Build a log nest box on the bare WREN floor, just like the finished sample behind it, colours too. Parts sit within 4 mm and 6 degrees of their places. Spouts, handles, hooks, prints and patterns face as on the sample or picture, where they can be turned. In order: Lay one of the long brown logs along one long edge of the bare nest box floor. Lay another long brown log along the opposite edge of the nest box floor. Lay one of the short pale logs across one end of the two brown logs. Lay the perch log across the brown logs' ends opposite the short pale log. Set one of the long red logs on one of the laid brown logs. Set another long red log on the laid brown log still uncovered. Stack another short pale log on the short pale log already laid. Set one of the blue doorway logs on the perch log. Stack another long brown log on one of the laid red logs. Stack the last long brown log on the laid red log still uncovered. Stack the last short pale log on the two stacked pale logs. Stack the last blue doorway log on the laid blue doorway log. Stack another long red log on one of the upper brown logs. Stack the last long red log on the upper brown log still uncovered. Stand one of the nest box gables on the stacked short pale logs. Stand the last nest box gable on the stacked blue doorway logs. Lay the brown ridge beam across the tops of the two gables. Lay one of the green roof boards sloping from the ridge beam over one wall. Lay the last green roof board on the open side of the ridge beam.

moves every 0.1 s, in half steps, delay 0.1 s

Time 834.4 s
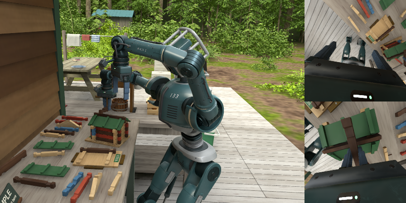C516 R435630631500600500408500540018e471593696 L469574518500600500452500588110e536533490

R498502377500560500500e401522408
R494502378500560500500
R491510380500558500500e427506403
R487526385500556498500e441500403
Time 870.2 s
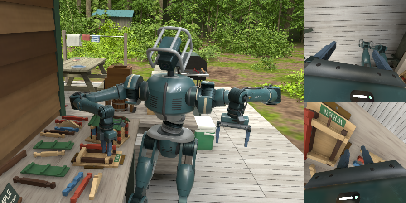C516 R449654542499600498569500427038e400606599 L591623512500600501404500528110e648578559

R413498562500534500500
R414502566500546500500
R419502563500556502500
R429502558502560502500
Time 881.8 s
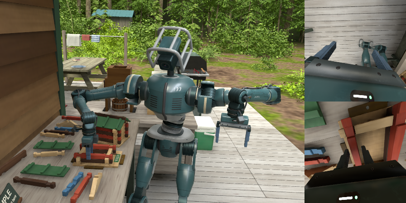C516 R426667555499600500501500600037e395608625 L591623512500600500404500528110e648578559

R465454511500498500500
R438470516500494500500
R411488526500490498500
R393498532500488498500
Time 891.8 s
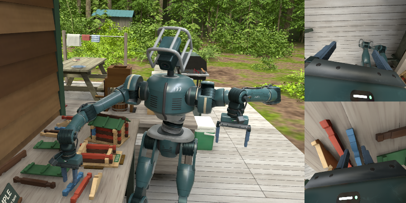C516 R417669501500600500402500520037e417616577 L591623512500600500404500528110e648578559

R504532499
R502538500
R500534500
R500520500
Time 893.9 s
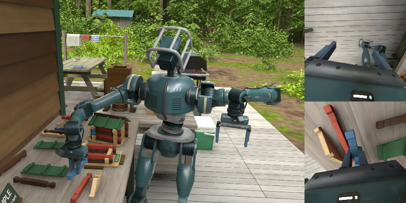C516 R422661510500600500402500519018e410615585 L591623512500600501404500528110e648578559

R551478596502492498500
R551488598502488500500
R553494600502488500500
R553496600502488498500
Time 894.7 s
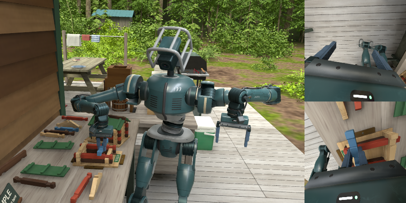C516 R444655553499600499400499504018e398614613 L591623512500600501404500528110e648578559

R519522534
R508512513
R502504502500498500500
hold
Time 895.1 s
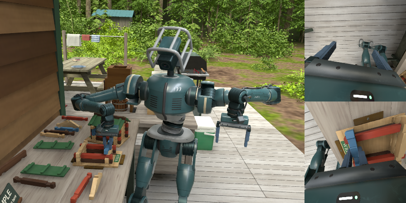C516 R448659562500600500400500502018e397614617 L591623512500600500404500528110e648578559

hold
hold
R500504502
R501510504498500500500
R501512506
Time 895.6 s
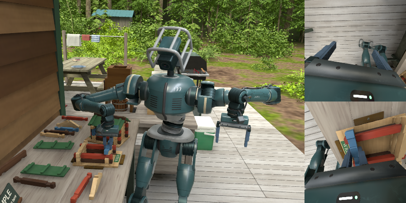C516 R448660562500600500400500502018e397614617 L591623512500600500404500528110e648578559

R501510506498500498500
R500512502
R500512500
R500512500
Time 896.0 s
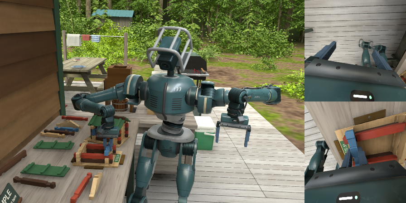C516 R449662563501600498400501502018e397614620 L591623512500600500404500528110e648578559

R500512500
R500514500
R500512500
R500506500
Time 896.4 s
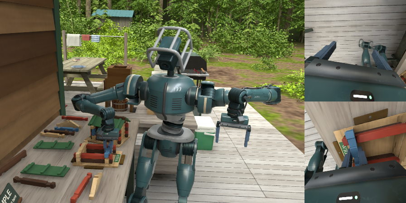C516 R449665563501600498400501502018e397615620 L591623512500600500404500528110e648578559

hold
hold
R500500500500502502519
hold
hold
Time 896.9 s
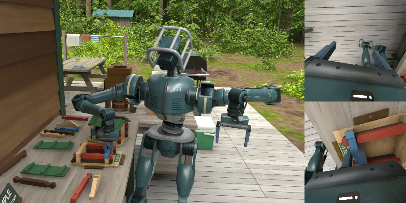C516 R449666563500600499400500502018e397615620 L591623512500600500404500528110e648578559

hold
hold
hold
R498486500
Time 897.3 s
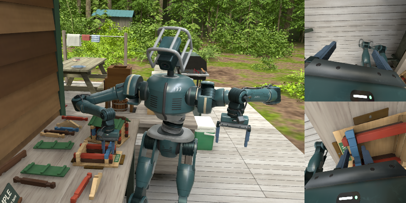C516 R449666563500600499400500502037e397615620 L591623512500600500404500528110e648578559

R496460501500498498500
R487446506500500498500
R470452514500504498500
R443468526500510500500
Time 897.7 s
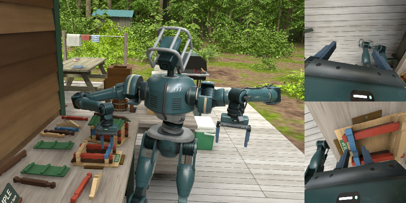C516 R446657564501600498400501503037e396612621 L591623512500600500404500528110e648578559

R416486539500520500500
R400496549500532500500
R392498556500542502500
R393496560500548502500
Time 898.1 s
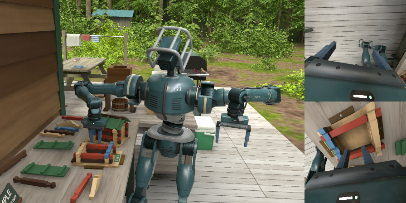C516 R427655573501600498402501521037e395599640 L591623512500600500404500528110e648578559

R395498564500552502500
R398500568500552502500
R398500570500552502500
R401504573500552502500e534458548
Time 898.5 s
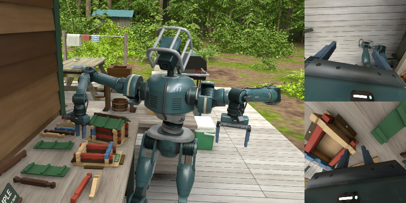C516 R404655587500600499418501558037e402580659 L591623512500600500404500528110e648578559

R405510577500552502500
R407514579500552502500
R410516582502552502500
R414516586502552500500
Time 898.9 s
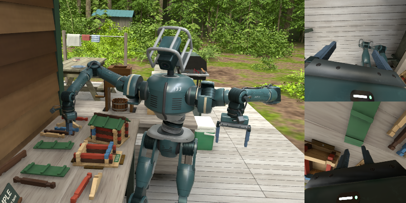C516 R383658604500600499448501585037e409572668 L591623512500600500404500528110e648578559

R417514587500550500500
R419514589500550502500
R423514593500550502500e506508511
R427514594500544502500
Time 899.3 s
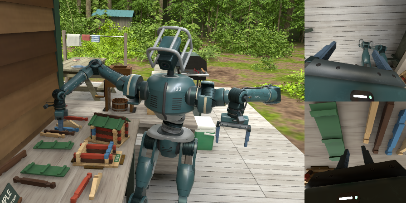C516 R365662623500600500485500599037e412570671 L591623512500600500404500528110e648578559

R431516592500534502500
R442522580500524500500
R457532560500512500500
R476528535502504502500
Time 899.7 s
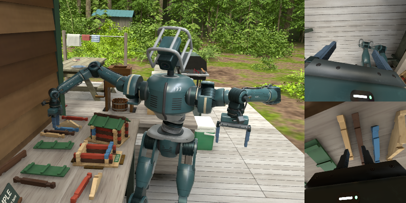C516 R352665641500600499508501600037e411574671 L591623512500600500404500528110e648578559

R490514513
R498502502
hold
hold
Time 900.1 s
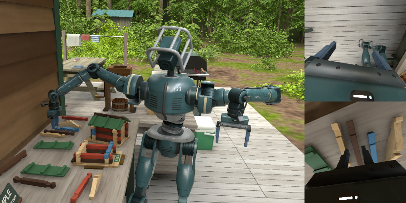C516 R348669645500600500510500600037e409576670 L591623512500600500404500528110e648578559

hold
R504514499
R506526501
R506532501
R502532500
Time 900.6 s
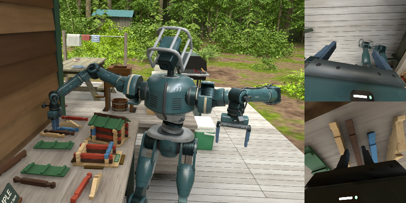C516 R349672645500600500510500600037e409577670 L591623512500600500404500528110e648578559

R500530500
R500524500
R500514500
hold
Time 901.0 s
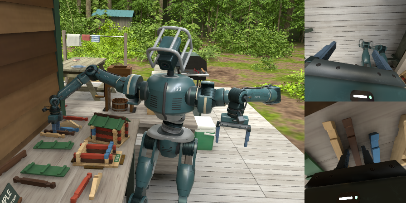C516 R350679645500600500510500600037e407579668 L591623512500600500404500528110e648578559

hold
hold
R500500500500500500463
hold
hold
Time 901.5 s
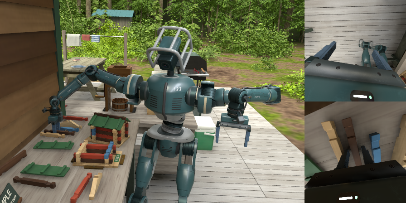C516 R350679645500600500510500600033e407579668 L591623512500600500404500528110e648578559

hold
hold
hold
R500486500
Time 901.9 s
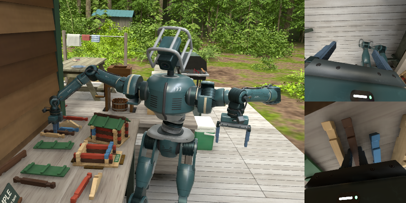C516 R350679645500600500510500600018e407579668 L591623512500600500404500528110e648578559

R502460498
R508440487e519476520
R518434469e520472518
R531444446e515474510
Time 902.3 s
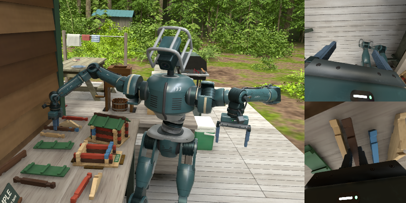C516 R351670643499600500510500600018e409576670 L591623512500600500404500528110e648578559

R547462423
R561476409
R569480406
R573482408
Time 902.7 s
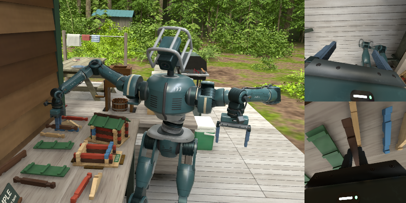C516 R362661626499600501510499600018e412570671 L591623512500600500404500528110e648578559

R579482411498498498500e495498491
R584482417498496498500e495502495
R587480422498496498500e490506487
R591482426500496498500e486510484
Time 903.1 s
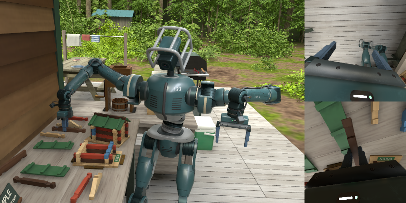C516 R380656607499600500507500600018e411568669 L591623512500600500404500528110e648578559

R596486429500496498500
R601490437500496498500
R603494442498496498500
R604498446
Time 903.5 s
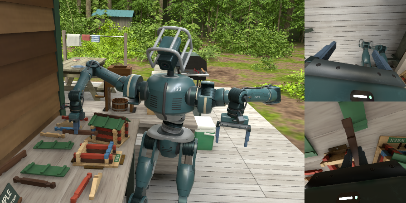C516 R402653593499600500504500600018e407571664 L591623512500600500404500528110e648578559

R603502452500498498500
R588510464
R565522475500498498500
R540524485
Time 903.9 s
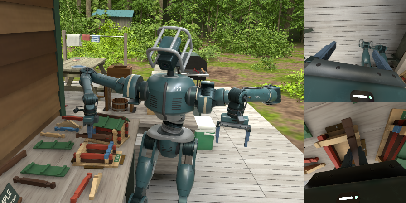C516 R422654584500600499503501600018e400580655 L591623512500600500404500528110e648578559

hold
R502502500
hold
hold
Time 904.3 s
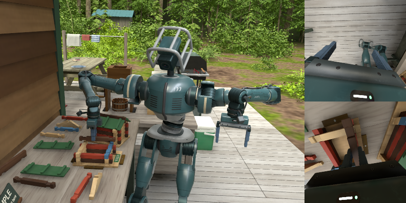C516 R426656582500600499502501600018e398585652 L591623512500600500404500528110e648578559

R500510500
R502518502
R502518502
R500514502
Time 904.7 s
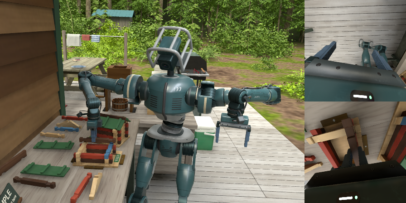C516 R426659583500600499502501600018e398586651 L591623512500600500404500528110e648578559

R500512500
R500512500
R500512500
R500512500
